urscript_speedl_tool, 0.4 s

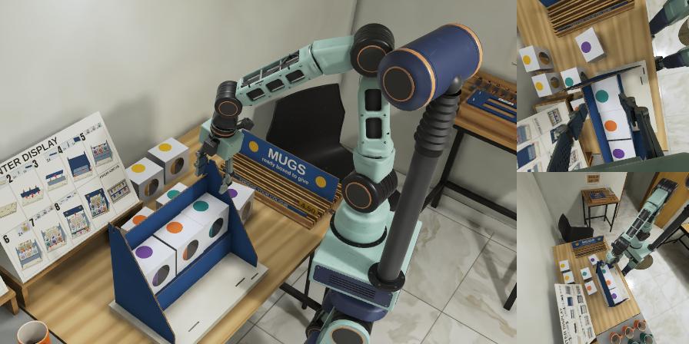R -30 1100 1278, -12 99 12, 80 17 -58, 72. Base. Camera 1388, 6 64 77, 100 -9 0

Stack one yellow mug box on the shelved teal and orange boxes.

speedl(in_tool([0.147, -0.204, -0.095, -0.09, 0.01, -0.01]), a=5)
rq_move(69)
set_base([0.000, 0.000, 0.000])
